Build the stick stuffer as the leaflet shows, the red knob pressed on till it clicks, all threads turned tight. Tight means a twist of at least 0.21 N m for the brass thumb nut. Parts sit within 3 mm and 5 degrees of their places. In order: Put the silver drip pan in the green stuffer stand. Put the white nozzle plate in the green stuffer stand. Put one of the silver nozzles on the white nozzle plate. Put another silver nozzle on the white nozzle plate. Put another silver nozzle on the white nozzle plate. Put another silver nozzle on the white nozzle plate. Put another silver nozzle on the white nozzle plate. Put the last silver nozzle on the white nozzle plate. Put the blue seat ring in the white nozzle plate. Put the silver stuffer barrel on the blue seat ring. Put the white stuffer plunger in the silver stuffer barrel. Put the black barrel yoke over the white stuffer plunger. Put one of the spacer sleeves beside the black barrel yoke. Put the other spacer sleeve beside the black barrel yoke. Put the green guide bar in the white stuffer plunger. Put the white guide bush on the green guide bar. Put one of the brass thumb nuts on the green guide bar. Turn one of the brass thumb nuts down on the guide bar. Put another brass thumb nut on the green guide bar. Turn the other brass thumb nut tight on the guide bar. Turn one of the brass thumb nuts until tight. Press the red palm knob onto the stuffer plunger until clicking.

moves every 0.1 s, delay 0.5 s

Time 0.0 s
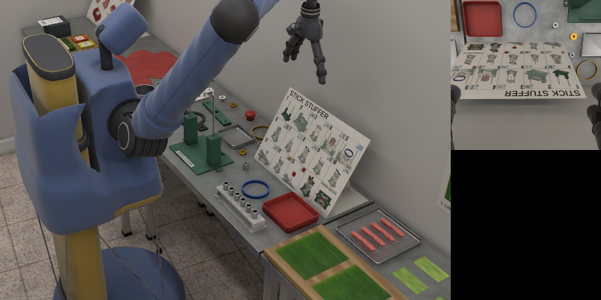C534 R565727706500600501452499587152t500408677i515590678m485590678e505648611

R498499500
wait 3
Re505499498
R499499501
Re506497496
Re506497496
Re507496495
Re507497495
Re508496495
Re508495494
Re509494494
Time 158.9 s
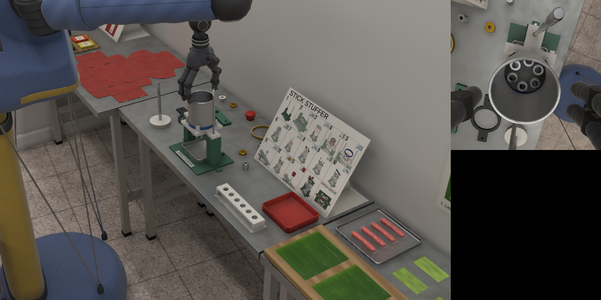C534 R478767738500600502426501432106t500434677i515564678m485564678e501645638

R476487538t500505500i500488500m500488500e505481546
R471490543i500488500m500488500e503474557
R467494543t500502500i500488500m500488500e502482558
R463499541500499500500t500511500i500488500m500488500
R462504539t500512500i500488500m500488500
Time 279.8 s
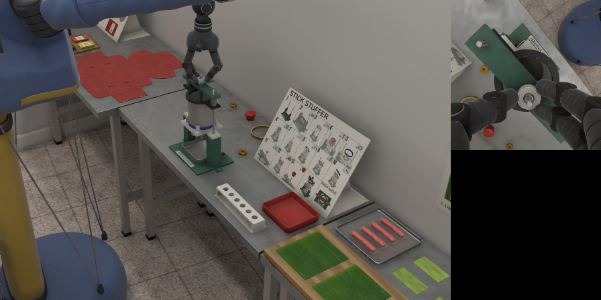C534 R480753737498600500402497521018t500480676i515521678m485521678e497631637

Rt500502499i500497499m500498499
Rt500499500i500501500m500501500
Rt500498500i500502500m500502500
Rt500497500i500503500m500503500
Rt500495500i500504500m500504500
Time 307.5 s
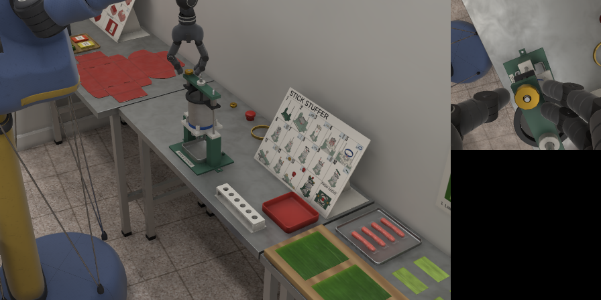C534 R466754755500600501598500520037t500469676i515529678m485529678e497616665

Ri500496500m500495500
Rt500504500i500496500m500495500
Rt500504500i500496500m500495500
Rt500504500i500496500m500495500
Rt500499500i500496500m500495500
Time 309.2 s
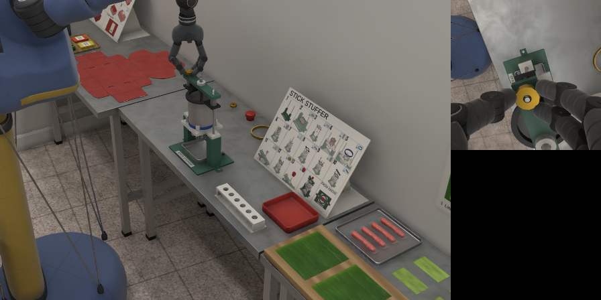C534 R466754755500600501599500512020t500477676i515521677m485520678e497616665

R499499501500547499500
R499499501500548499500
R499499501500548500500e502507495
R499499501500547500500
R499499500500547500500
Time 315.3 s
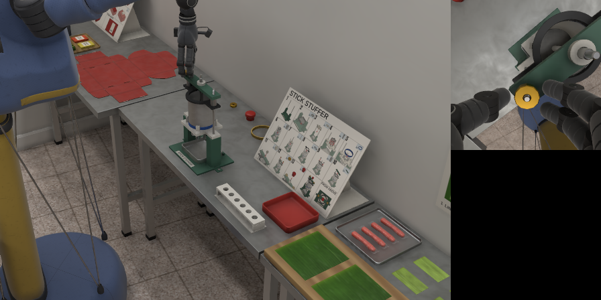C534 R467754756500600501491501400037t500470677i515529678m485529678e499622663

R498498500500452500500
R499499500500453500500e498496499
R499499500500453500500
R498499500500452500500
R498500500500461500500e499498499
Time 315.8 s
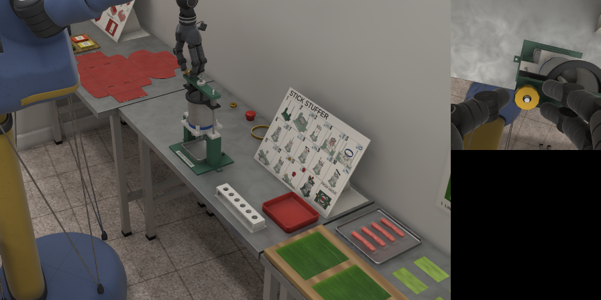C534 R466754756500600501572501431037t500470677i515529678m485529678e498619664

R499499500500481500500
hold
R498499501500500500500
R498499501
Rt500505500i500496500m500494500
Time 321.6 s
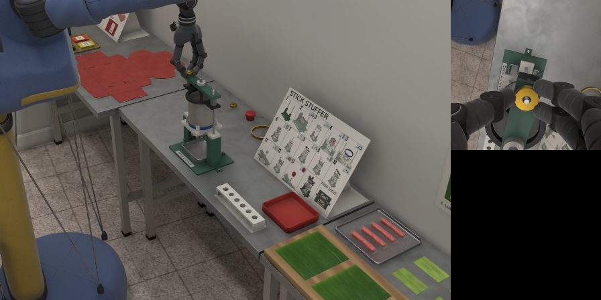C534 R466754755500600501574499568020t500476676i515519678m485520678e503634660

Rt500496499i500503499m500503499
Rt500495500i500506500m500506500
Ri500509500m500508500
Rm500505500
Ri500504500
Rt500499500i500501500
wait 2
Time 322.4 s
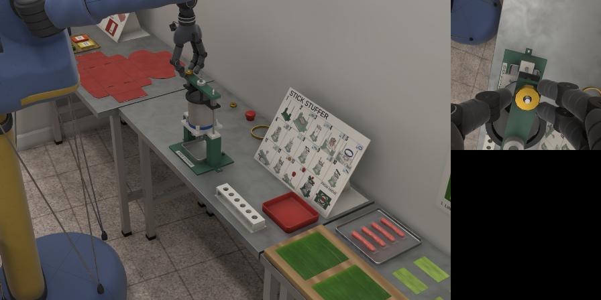C534 R466754755500600501573499568031t500471676i515524678m485526678e503633660

R499496501e498494497
R499489501e494480498
R498484501e492473497
R498484501e494481495
R498488500e497491493
R498493500
hold
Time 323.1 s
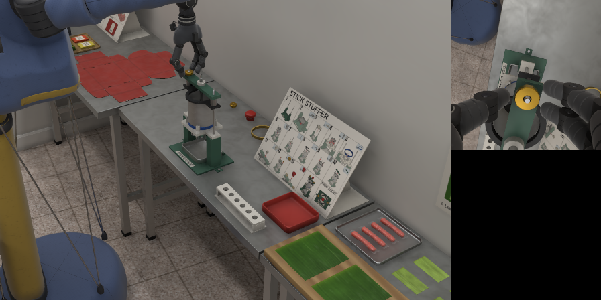C534 R467754755500600501573499568038t500469676i515530678m485529678e502632660

hold
R500496509t500495500i500505500m500505500
R501493519
R504494532500498500500i500504500
R507500541500496500500e502500535
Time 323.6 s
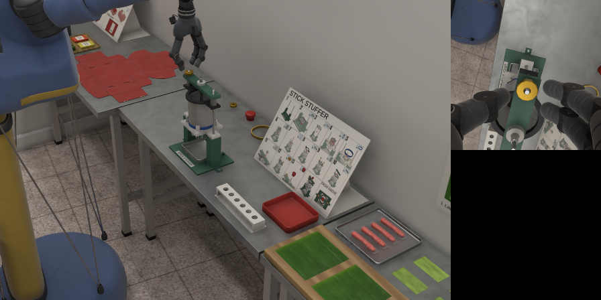C534 R466748755500600501573499568038t500469676i515530678m485529678e499623660

R513513544500491500500e504507538
R517524540500486500500e505516537
R519532532500483499500e506521531
R519535526501481499500e506524525
R518536522501481499500e505523523
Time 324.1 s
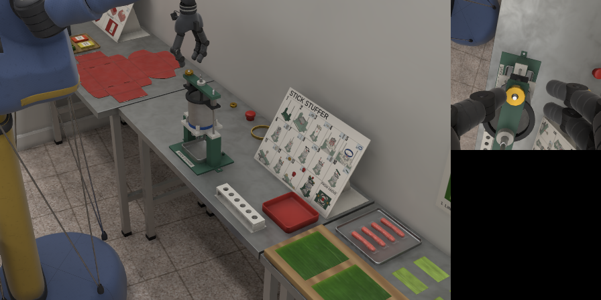C534 R468746763500600501572499569046t500465676i515534678m485534678e500622667

R517535520501481499500
R516533521501481498500
R516532520501482498500
R515531521501482499500e500517523
R516530520500481499500e499516524
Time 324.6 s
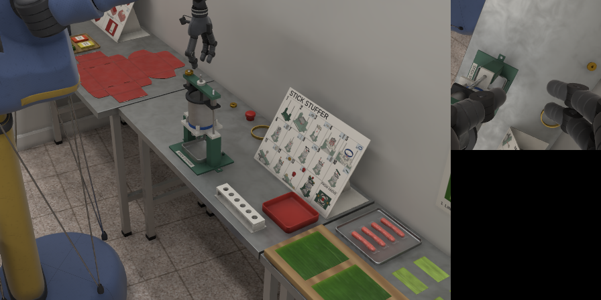C534 R477759783500600500552500585047t500464676i515535678m485534678e502629687

R515529521501481499500e499518523
R515529522501481499500
R516529522501481498500
R516530523501482498500
R516529526501482499500
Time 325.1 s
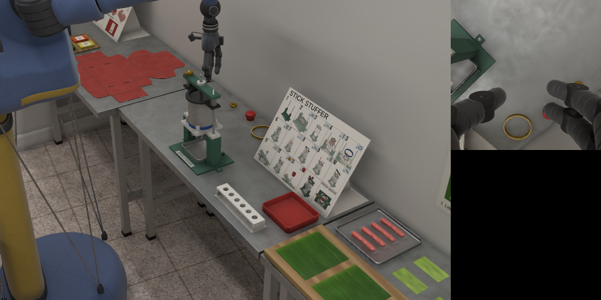C534 R486778794500600500521500598047t500464676i515535678m485534678e503639701

R516530527500481499500e492520533
R517530529500481498500e490520535
R518531532501482498500e492530529
R517530532501484499500e493539525
R515529529501486499500
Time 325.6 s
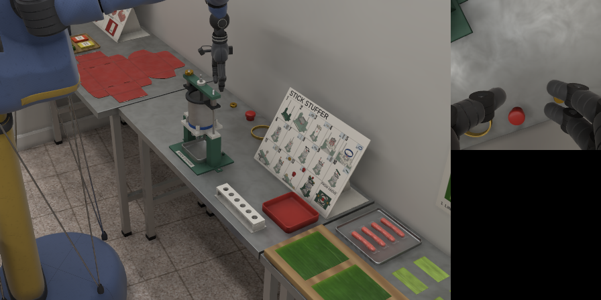C534 R495795806501600501485499599047t500464676i515535678m485534678e501649715

R512522522501490499500
R507513514501494499500
R502505506
hold
hold
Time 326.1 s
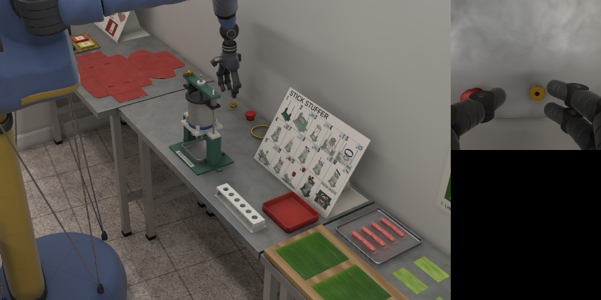C534 R505812823502600501454499589047t500464676i515535678m485534678e496662732

hold
hold
R498506500e501516500
R497514499499500501500e500528499
R498521498
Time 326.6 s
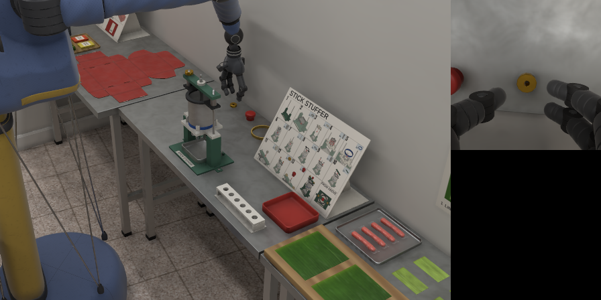C534 R509819830502600502445499583047t500464676i515535678m485534678e493669739

R499522500500500501500
R498518500
R498512500
hold
R499500500
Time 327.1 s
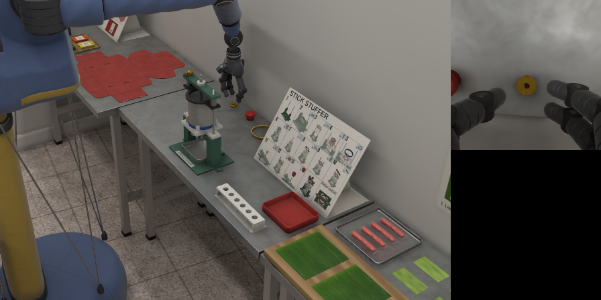C534 R509822829501600502445499583047t500464676i515535678m485534678e494674738

hold
hold
Rt500505500i500495500m500495500
hold
hold
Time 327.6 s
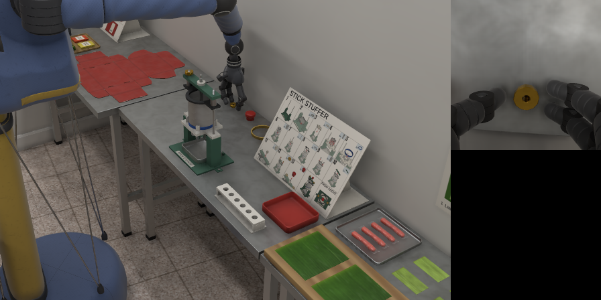C534 R509830829500600502445498583047t500464676i515534678m485534678e493681739

Rt500505500i500495500m500495500
Rm500495500
Rt500505500i500496500
Rt500505500i500496500m500495500
Ri500496500m500495500
Rt500505500i500496500
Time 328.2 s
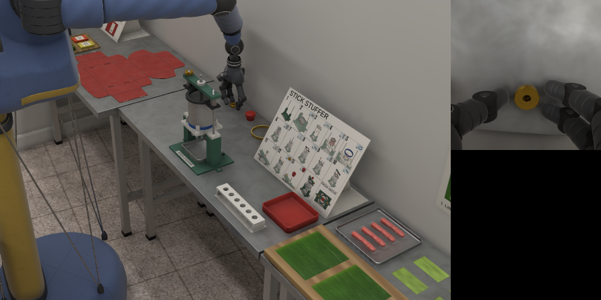C534 R509830829500600502445498583039t500468676i515531678m485530678e493681739

Rt500505500i500496500m500495500
Rt500500501i500496500m500500501
Rt500499500i500496500m500501500
R498501501t500505498i500498499m500497498
Rt500510497i500496499m500493498
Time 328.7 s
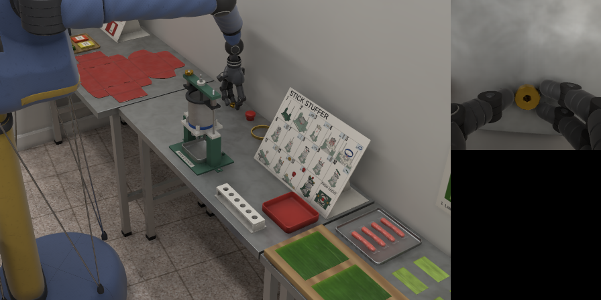C534 R509830829500600502445499583027t500474676i515525678m485523678e493681739

Rt500514495i500493497m500491497
Rt500512496
Rm500491497
hold
hold
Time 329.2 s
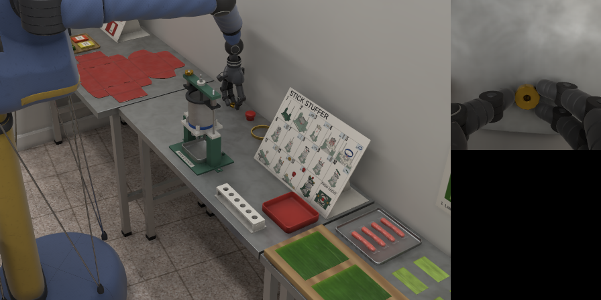C534 R509830829501600502445499583024t500475677i515522678m485521678e493681739

R498490500
R498480499500499500500
R499477497500497500500
R498479491500494500500e504481494
R496475481500486500500e508473486
R495469472500477500500
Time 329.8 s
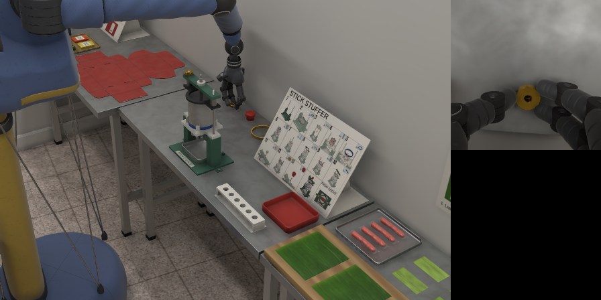C534 R509830829500600502445499583021t500478676i515522677m485521678e493681739

R495466464500471500500e513467466
R497464461499467500500e512470464
R498465463499464501500e510471464
R499466465499464501500e509476463
R499469466499464501500e506477468
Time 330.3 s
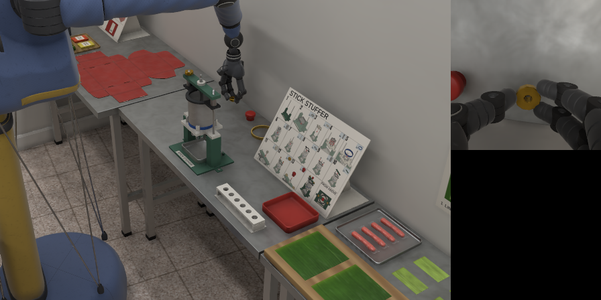C534 R508820825501600502436499576021t500478676i515522677m485521678e496670734

R500470468499464501500e505481468
R501470469499464500500e505485465
R501471469499464500500e503483467
R501471470499464501500e502486469
R501473471499464501500e501486470
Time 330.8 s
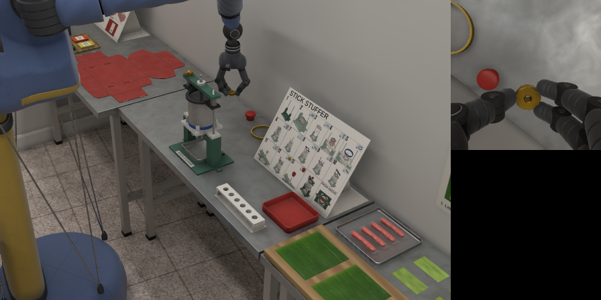C534 R507802805501600503403500525021t500478676i515522677m485521678e502652713

R501474471499465500500e499481471
R501474471499465500500e499486469
R500474471499464501500e499489466
R501474470500464501500e497486468
R500475469500465500500e497490466
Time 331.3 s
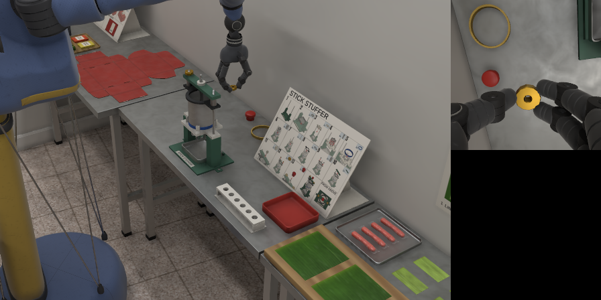C534 R508786788500600503409501458021t500478676i515522677m485521678e504641694

R498475469499465500500e496491466
R497476468499464500500e494488468
R496476468499464500500e495495464
R493477466499464501500e494496462
R491478464499465501500e491489464
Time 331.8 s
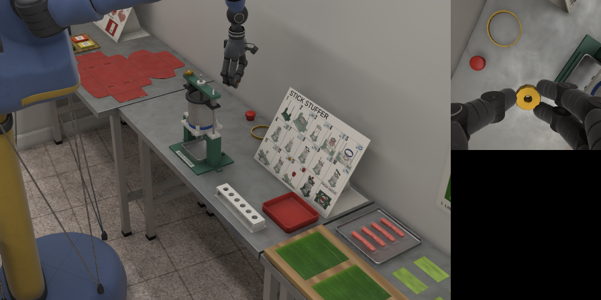C534 R509773772499600503455502411021t500478676i515522677m485521678e503632676

R488478463500465500500e488487463
R484479462499464500500e490500457
R479481460499464501500e489505454
R475483459499465501500e486499456
R471485461499468500500e484495459
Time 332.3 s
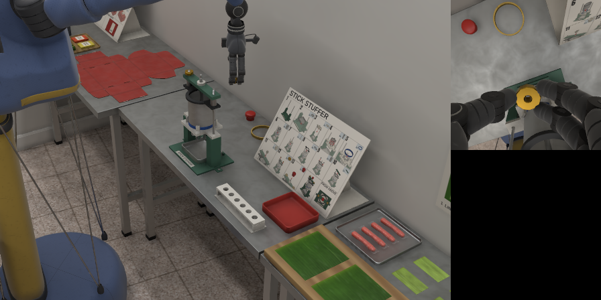C534 R508761753499600502521502402021t500478676i515522677m485521678e500626655

R470489465499472500500e484496463
R476494475499480501500
R483497485499488501500
R491499494499494501500
R497499499
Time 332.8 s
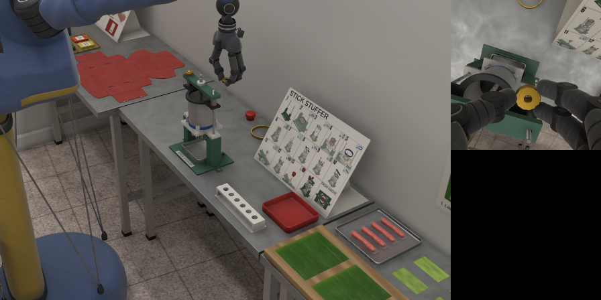C534 R499750732499600501577501436021t500478676i515522677m485521678e492623631

hold
hold
R498498500
hold
hold
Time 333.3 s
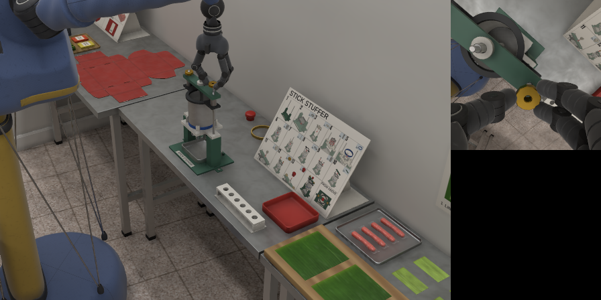C534 R489748719500600501594501465021t500478676i515522677m485521678e487622619

R499502502500501499500
R500505503500501498500
R500507502
R499507501
R499507501
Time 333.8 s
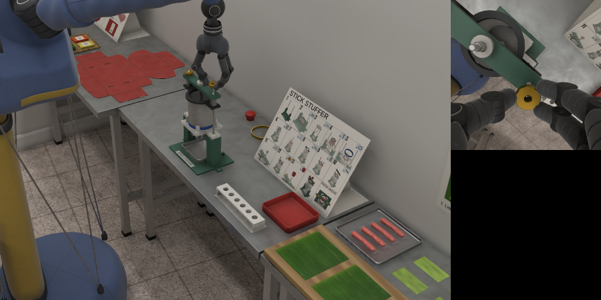C534 R489748719499600500594501465021t500478676i515522677m485521678e487622619

R499507501
R498504500
R498501500
hold
hold
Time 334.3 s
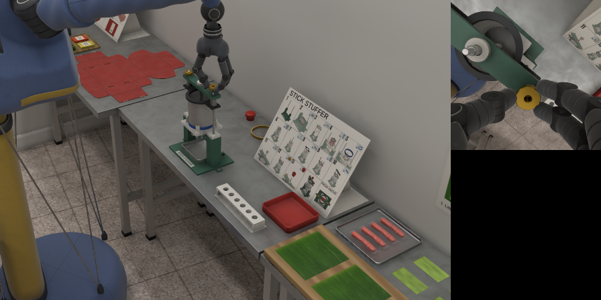C534 R489751720500600500593500464021t500478676i515522677m485521678e488624620

R499499501500513499500t500512496i500491497m500489497e500502497
R499499501500528499500
R499498502500539500500e501505497
R499498502501545500500
R499499501501548500500e499505496
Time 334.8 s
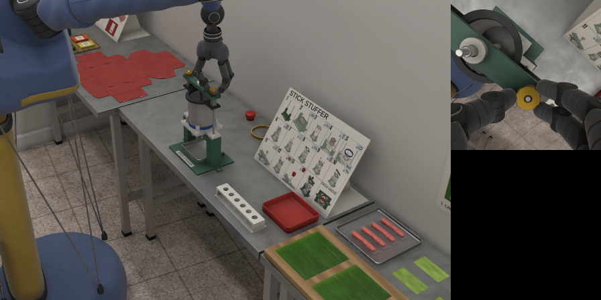C534 R489754720501600500593499464021t500478676i515522677m485521678e489625621

R499499501500549500500
R500499501500549500500
R500499501500549500500e500507495
R499499500500549500500
R499499500500549499500e500507496
